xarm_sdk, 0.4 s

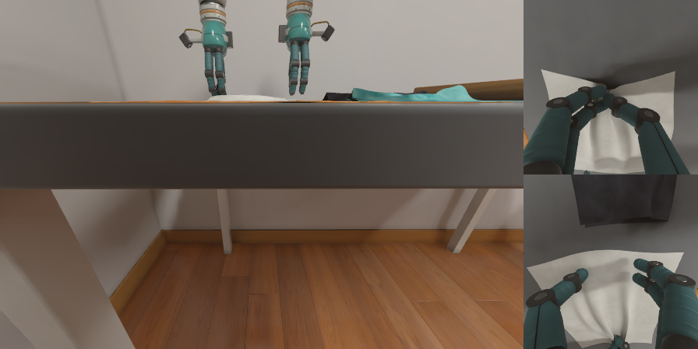R 690 -86 31, -1 -1 -100, -100 0 1, 64, tips 0 -41 145, 12 40 147, -12 39 147. L 693 113 20, -1 -1 -100, 100 0 -1, 0, tips 0 -3 142, 12 -14 144, -12 -9 146. Base. Head 0 23. Camera 176 0 1, 92 0 -39, 0 -100 0
right.set_servo_cartesian([689.8, -86.2, 31.4, 179.3, -0.4, -90.1])
right.set_gripper_position(430)
right.move_thumb(0.0, -41.2, 145.4)
right.move_index(11.5, 40.1, 146.6)
right.move_middle(-11.5, 39.3, 146.8)
left.set_servo_cartesian([692.8, 112.6, 19.7, -179.3, 0.7, 89.9])
left.set_gripper_position(0)
left.move_thumb(0.0, -2.5, 142.2)
left.move_index(11.5, -13.6, 143.9)
left.move_middle(-11.5, -9.4, 146.3)
base.move(0.0, 0.0, 0.0)
head.move(0.1, 22.9)

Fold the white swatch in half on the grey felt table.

right.set_servo_cartesian([689.8, -86.2, 31.5, 179.3, -0.4, -90.1])
right.set_gripper_position(432)
right.move_thumb(0.0, -40.9, 145.6)
right.move_index(11.5, 40.3, 146.6)
right.move_middle(-11.5, 39.7, 146.8)
left.set_servo_cartesian([692.6, 111.4, 42.5, -179.3, 0.7, 89.8])
left.move_thumb(0.0, -17.2, 133.9)
left.move_index(11.5, -5.4, 140.9)
left.move_middle(-11.5, 7.2, 138.8)
base.move(0.0, -0.2, 0.0)
